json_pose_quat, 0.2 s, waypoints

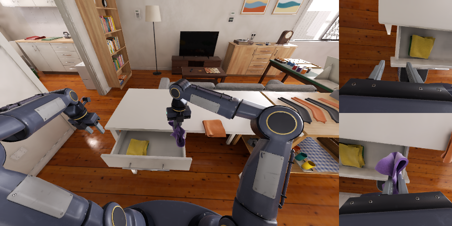R 460 -15 974, -1 1 -100, 21 -98 -1, 11. L 417 409 961, 10 -9 -99, 0 -100 9, 56. Base. Camera 56 6 1427, 75 4 -66, 5 -100 0
{"right": {"position": [0.460, -0.015, 0.974], "rotation": [0.003, -0.994, -0.106, 0.004], "gripper": 0.011}, "left": {"position": [0.417, 0.409, 0.961], "rotation": [0.043, 0.998, 0.003, 0.051], "gripper": 0.056}, "base": [0.000, 0.000, 0.000]}

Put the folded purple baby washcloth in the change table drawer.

{"right": {"position": [0.457, -0.010, 0.962], "rotation": [0.003, -0.999, -0.043, 0.003], "gripper": 0.007}, "left": {"position": [0.417, 0.409, 0.962]}}
